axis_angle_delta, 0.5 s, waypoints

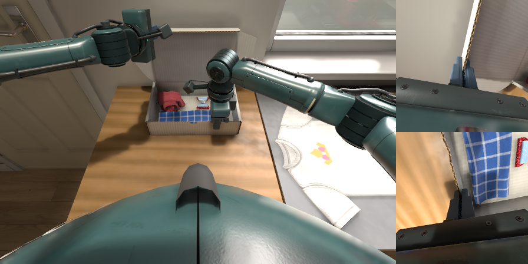R 491 -58 57, 0 0 -100, 100 0 0, 3. L 656 115 269, 92 -25 -29, -30 0 -96, 2. Base. Head 0 53. Camera 103 0 529, 60 0 -80, 0 -100 0

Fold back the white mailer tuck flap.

right position: 1.3 -1.6 6.0; rotation: 0.84 -0.15 -0.53 5.7; gripper: 4.5
left position: -3.8 4.0 1.1; rotation: -0.65 0.76 0.04 3.4; gripper: 4.5
base: 0.0 0.0 0.0
